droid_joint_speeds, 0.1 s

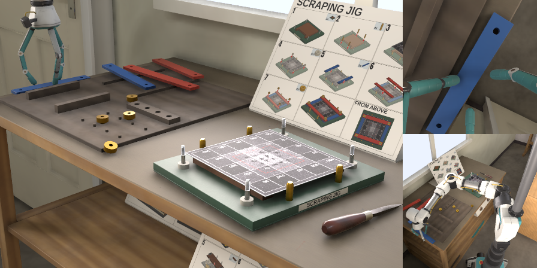R joints 90 24 -103 89 89 -80 9, 620 -68 17, -3 -4 -100, 55 84 -5, 61, tips 0 -25 200, 37 21 200, -37 22 199. Torso joints 372. Base. Camera -891 -947 508, 90 26 -36, 28 -96 0

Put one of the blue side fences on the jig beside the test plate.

[0.03, -0.01, 0.02, 0.00, 0.02, -0.03, 0.00, 0.66, 0.000, 0.000, 0.000, 0.000, 0.000, 0.000, 0.000, 0.000, 0.000, 0.000, 0.000, 0.000, 0.00]
